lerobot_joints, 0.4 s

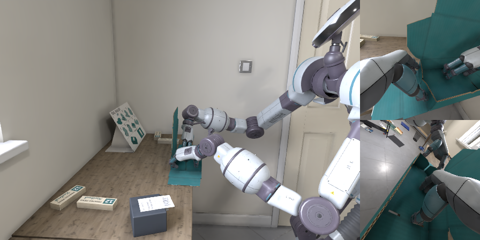R joints 52 38 -13 92 75 -86 -66, 712 -315 803, 14 -1 -99, 17 99 2, 90, tips 21 2 153, 30 112 155, 6 113 154. L joints 54 15 -37 102 33 -62 50, 722 -120 830, -6 -62 -78, -99 11 -1, 84, tips 19 -8 156, 27 -120 156, 6 -105 154. Torso joints 441. Base. Camera 795 1026 1333, -3 -97 -24, -100 3 1
{"right_j1.pos": 51.7, "right_j2.pos": 38.5, "right_j3.pos": -13.4, "right_j4.pos": 92.3, "right_j5.pos": 74.9, "right_j6.pos": -85.5, "right_j7.pos": -66.5, "right_grip.pos": 76, "right_thumb_x.pos": 21.3, "right_thumb_y.pos": 2.2, "right_thumb_z.pos": 153.3, "right_index_x.pos": 29.6, "right_index_y.pos": 112.1, "right_index_z.pos": 154.9, "right_middle_x.pos": 5.7, "right_middle_y.pos": 113.3, "right_middle_z.pos": 154.3, "left_j1.pos": 53.8, "left_j2.pos": 15.0, "left_j3.pos": -36.8, "left_j4.pos": 102.4, "left_j5.pos": 32.6, "left_j6.pos": -62.3, "left_j7.pos": 49.6, "left_grip.pos": 71, "left_thumb_x.pos": 19.2, "left_thumb_y.pos": -8.2, "left_thumb_z.pos": 156.1, "left_index_x.pos": 26.6, "left_index_y.pos": -120.3, "left_index_z.pos": 155.9, "left_middle_x.pos": 5.6, "left_middle_y.pos": -105.1, "left_middle_z.pos": 154.4, "t1.pos": 440.8, "forward.pos": 0.0, "left.pos": 0.0, "turn_left.pos": 0.0}

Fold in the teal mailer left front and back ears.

{"right_j1.pos": 50.9, "right_j2.pos": 37.8, "right_j3.pos": -13.0, "right_j4.pos": 90.6, "right_j5.pos": 75.8, "right_j6.pos": -84.4, "right_j7.pos": -68.5, "right_grip.pos": 63, "right_thumb_x.pos": 25.5, "right_thumb_y.pos": 9.5, "right_thumb_z.pos": 154.1, "right_index_x.pos": 29.8, "right_index_y.pos": 111.0, "right_index_z.pos": 154.9, "right_middle_x.pos": 5.7, "right_middle_y.pos": 113.5, "right_middle_z.pos": 154.3, "left_j1.pos": 54.7, "left_j2.pos": 13.7, "left_j3.pos": -38.4, "left_j4.pos": 101.0, "left_j5.pos": 32.1, "left_j6.pos": -62.1, "left_j7.pos": 50.2, "left_grip.pos": 51, "left_thumb_x.pos": 22.1, "left_thumb_y.pos": -22.5, "left_thumb_z.pos": 154.2, "left_index_x.pos": 29.5, "left_index_y.pos": -101.7, "left_index_z.pos": 155.6, "left_middle_x.pos": 5.5, "left_middle_y.pos": -103.2, "left_middle_z.pos": 154.2, "t1.pos": 439.6, "forward.pos": -0.1, "left.pos": -0.2, "turn_left.pos": -0.1}
